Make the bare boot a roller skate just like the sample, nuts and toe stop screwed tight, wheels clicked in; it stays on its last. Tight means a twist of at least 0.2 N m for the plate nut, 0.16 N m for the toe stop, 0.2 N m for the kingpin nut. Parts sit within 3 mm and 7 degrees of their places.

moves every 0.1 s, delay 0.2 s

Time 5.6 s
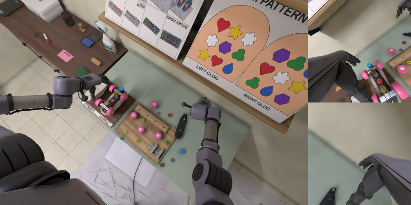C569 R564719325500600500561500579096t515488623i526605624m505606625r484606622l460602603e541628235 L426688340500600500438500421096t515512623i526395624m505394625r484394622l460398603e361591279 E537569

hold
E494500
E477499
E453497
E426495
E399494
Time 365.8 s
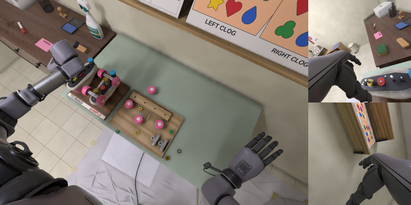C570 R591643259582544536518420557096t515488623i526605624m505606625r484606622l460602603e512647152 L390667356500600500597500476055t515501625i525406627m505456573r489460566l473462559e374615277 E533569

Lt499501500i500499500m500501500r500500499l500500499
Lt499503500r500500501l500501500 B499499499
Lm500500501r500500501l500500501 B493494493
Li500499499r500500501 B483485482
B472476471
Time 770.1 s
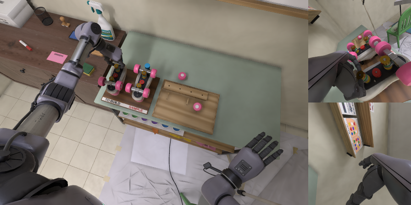C568 R591639263582544536518420557096t515488623i526605624m505606625r484606622l460602603e512643156 L449674375498600500400499504013t515474608i522437611m505455563r488457556l472460551e407622299 E533569

L499501499501453499500t501503500i501493499m500502507r500503506
L499501499501455499500t500498500i500497499m500502507r500502507l500501505
L499501499501455499500i500501500m500500506r500501505l500501504
L499501499501452500500t500496500i500502500m500499504r500500504l500501504
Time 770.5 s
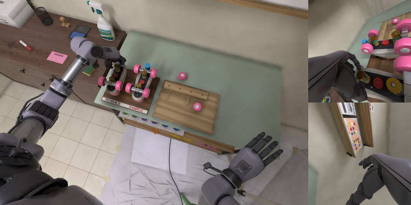C568 R591639263582544536518420557096t515488623i526605624m505606625r484606622l460602603e512643156 L448674375499600499422499438022t515480609i523430610m505457568r489460561l473461555e398628286 E533569

L499501499500451501500t500498500m500499503
L499501499500450501500
L499501499500450501500r500500501
L499501498500449501500
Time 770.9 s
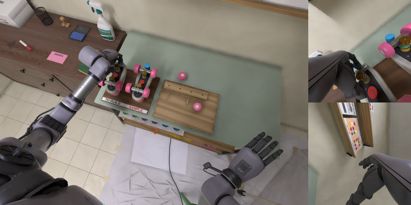C568 R591639263582544536518420557096t515488623i526605624m505606625r484606622l460602603e512643156 L447673375501600499483499402017t515476609i523431610m505457573r489460565l473462559e410638278 E533569

L500501498500450501500
L501500498500449502500
L501500498499449502500
L501500498499451501500
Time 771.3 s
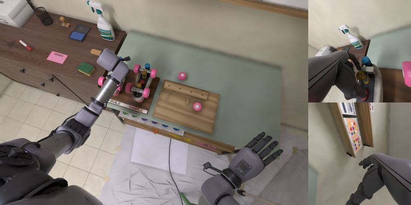C568 R591639263582544536518420557096t515488623i526605624m505606625r484606622l460602603e512643156 L447674375502600500555499417017t515476609i523431610m505457574r489460566l473462559e432641280 E533569

L501500498499450501500
L501500498499453501500
L501500499499470502500
hold
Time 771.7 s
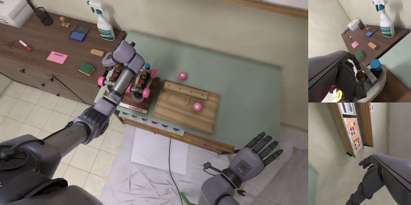C568 R591639263582544536518420557096t515488623i526605624m505606625r484606622l460602603e512643156 L448674374502600501597499476017t515476609i523431610m505457574r489460566l473462559e447633292 E533569

hold
hold
Lt500499500i500502500
Lt500495500i499505500
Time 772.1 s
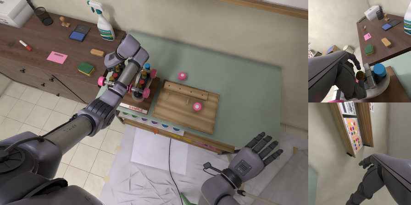C568 R591639263582544536518420557096t515488623i526605624m505606625r484606622l460602603e512643156 L448674374500600500600500493017t515476609i523431610m505457574r489460566l473462559e449632294 E533569

L499500501
Li499505500
Lt500502500i499505500
Li500505500
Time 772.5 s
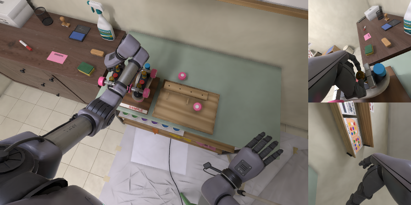C568 R591639263582544536518420557096t515488623i526605624m505606625r484606622l460602603e512643156 L448674374500600500600500493012t515473609i522436610m505457574r489460566l473462559e449632294 E533569

Lt501498498i500502498
Lt501494497i500503497m500500497r500500497l500500498
Lt501495498i500501498
Lt501497499m500500497r500500497l500500497
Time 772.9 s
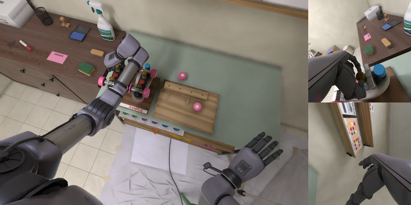C568 R591639263582544536518420557096t515488623i526605624m505606625r484606622l460602603e512643156 L447674374500600500600500493012t515475609i522439610m505457574r489460566l473462559e449632294 E533569

Lm500500497r500500497
Lm500500497l500500498
Lm500500497r500500497l500499498
hold
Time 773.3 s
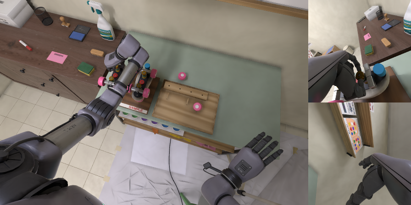C568 R591639263582544536518420557096t515488623i526605624m505606625r484606622l460602603e512643156 L448674374500600500600500493011t515473608i522438609m505456570r489460562l473462556e449632294 E533569

L500499500500503500500
L499500501500520499500m500499499r500499499l500499499
L499500502500540499500
L498500501500548500500t501496499i500504499m500500499r500499499
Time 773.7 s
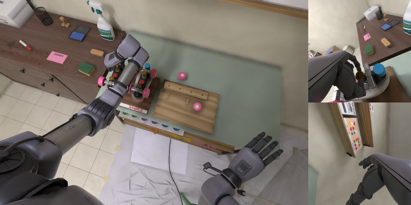C568 R591639263582544536518420557096t515488623i526605624m505606625r484606622l460602603e512643156 L448674374500600500599500486011t515473608i522438609m505456567r489460559l473461554e447634292 E533569

L498500501501550500500t500495499i500505499m500500499r500499499l500500499
L499500501501550499500m500500498r500499498l500500498
L499500501501550499500t500493498i500505498m500499497
L499500502501550500500i500506497r500499498l500499498
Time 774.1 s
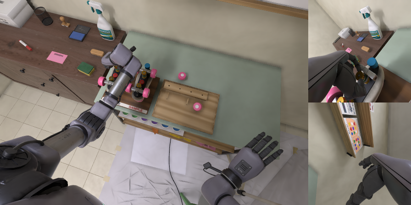C568 R591639263582544536518420557096t515488623i526605624m505606625r484606622l460602603e512643156 L447674375500600500566500425011t516473608i522439609m505456566r488458558l472461553e431641280 E533569

L500500502500550500500t500492497
L500500502500551499500
L500499502500551498500
L500499501500549498500
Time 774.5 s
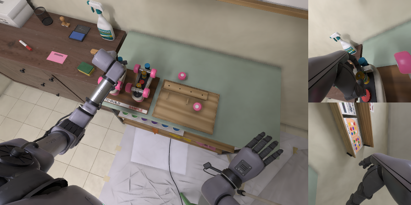C568 R591639263582544536518420557096t515488623i526605624m505606625r484606622l460602603e512643156 L448674375499600499496499400011t516473608i522440609m505455563r488457556l472460551e410638278 E533569

L500499502500548499500
L500499502500548499500
L500499502500546499500
L500499502500546499500
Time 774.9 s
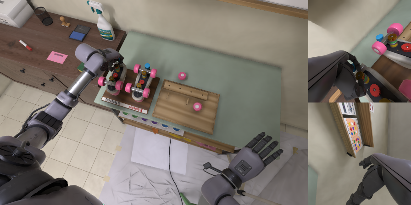C568 R591639263582544536518420557096t515488623i526605624m505606625r484606622l460602603e512643156 L448674376499600500430499429011t516473608i522439609m505455563r488457556l472460551e398628287 E533569

L501499502500548499500
L500499502500550499500
L500499502499550500500
L501499501499549500500
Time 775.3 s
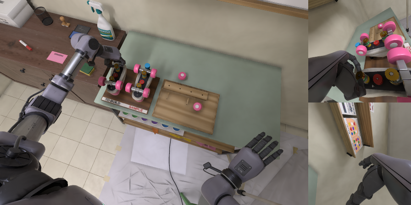C568 R591639263582544536518420557096t515488623i526605624m505606625r484606622l460602603e512643156 L448674376499600501400499492011t516472608i522439609m505455563r488457556l472460551e408622301 E533569

L502499500499546500500
L502498499499529500500t499494498i500508496m500500499
L501498500499511500500
Lt499495498i499507497
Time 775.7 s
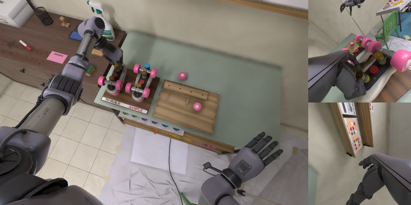C568 R591639263582544536518420557096t515488623i526605624m505606625r484606622l460602603e512643157 L449674376501600500418501557010t516471608i522438609m505455563r488457556l472460551e428612314 E533569

Lt500498499i500505498
L500499500i500504499m500500502r500500501l500500501
Lt501498500m500501502r500501502l500501502
Lt500499500i500502499m500500501r500500501l500500501
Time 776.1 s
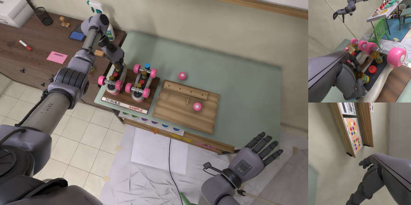C568 R591639263582544536518420557096t515488623i526605624m505606625r484606622l460602603e512643156 L449674375501600500420501560011t514472608i522438610m505455563r488457556l472460551e429611315 E533569

L501499501500499500500t500499500i500500499m500500499r500500499l500500499
L501500502500487501500t500500499i500499500
L500500503500469501500m500500499
L498501501500456500500t500501500i500499500
L498500500500451499500t500502500i500499499
